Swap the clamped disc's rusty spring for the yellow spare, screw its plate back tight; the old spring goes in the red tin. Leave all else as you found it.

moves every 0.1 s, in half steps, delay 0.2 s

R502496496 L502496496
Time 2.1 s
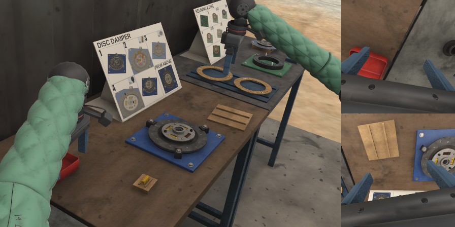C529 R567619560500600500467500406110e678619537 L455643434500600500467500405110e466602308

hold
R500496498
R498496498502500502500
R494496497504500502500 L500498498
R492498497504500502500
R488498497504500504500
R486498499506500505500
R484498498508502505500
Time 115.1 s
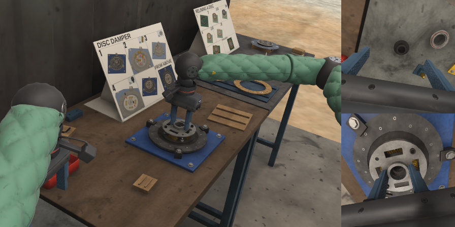C529 R527662523500600500414500551042e653606542 L453636389500600500467500405110e468601265

hold
hold
hold
R504500496
R504504496
R502508498
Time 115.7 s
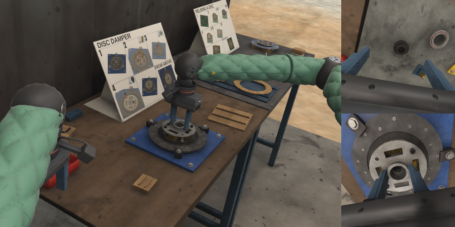C529 R527662523500600500414500551042e653606542 L453636389500600500467500405110e468600265

R500508498
R500508498
R502508496
hold
R502498498
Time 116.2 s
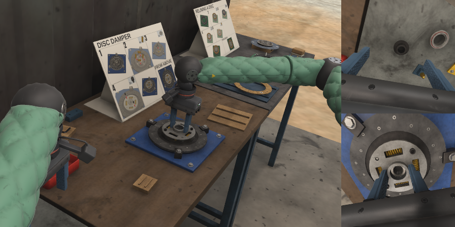C529 R527665523500600500414500551042e653607542 L453636389500600500467500405110e468600265

hold
hold
R502498498500500498510
hold
hold
hold
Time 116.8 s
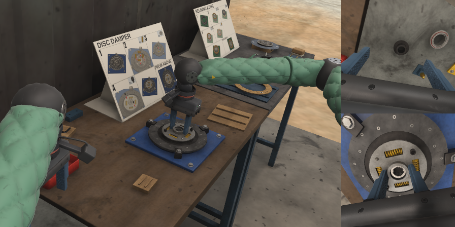C529 R527666523500600500414500551042e652607542 L453636389500600500467500405110e468600265

hold
hold
R500488496
R500478496
R504472498500484502465
R508476499500454500500
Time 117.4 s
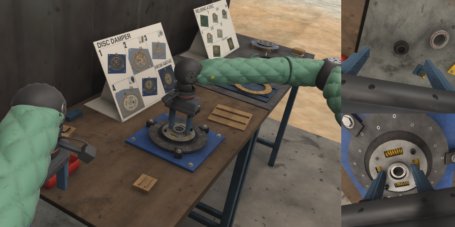C529 R527665523501600500414500551052e652607542 L453636389500600500467500405110e468600265

R516482502500424500500
R524486502500404500500
R530490505500394500500e516500498
R534494505500390500500
R532494505500390500500
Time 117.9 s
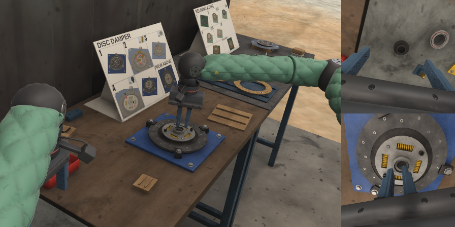C529 R531661524500600500400500494017e657608541 L453636389500600500467500405110e468600265

R530500505500390498500
R522502504500396498500
R516506502500408500500
R508502499500438500500
R504498498500472500500
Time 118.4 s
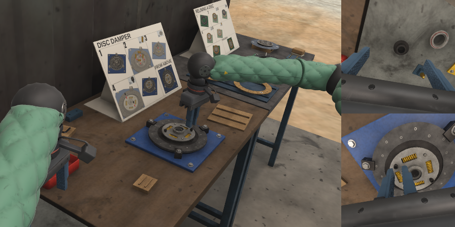C529 R538662526500600500450500413017e664611540 L453636389500600500467500405110e468600265

hold
hold
hold
R500510496502500500500
R500522496502500500483
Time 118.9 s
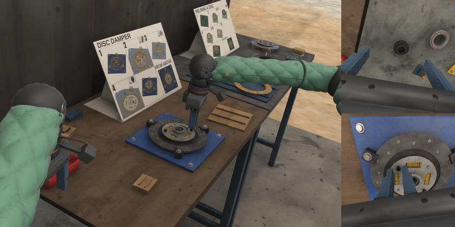C529 R538662526500600500468500405017e664612540 L453636389500600500467500405110e468600265

R502516496
R502502498
hold
R502500496500506500500
R502500496500546500500e486490501
R502500496500588500500
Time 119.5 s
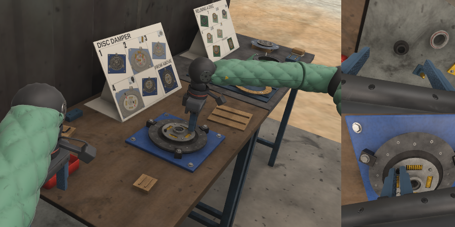C529 R538665526500600501469501405009e664612540 L453636389500600500467500405110e468600265

R502502496500608500500
R502502496500616500500
R502502498498616500500
R502502498498614500500
R502502498500614500500e486494501
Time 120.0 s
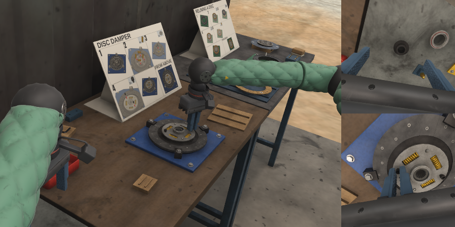C529 R538665525500600501408501460009e664612540 L453636389500600500467500405110e468600265

R502502498502614500500
R502502498502614500500
R502502498500614500500
R502502496500614500500
R502502496500614500500e488494501
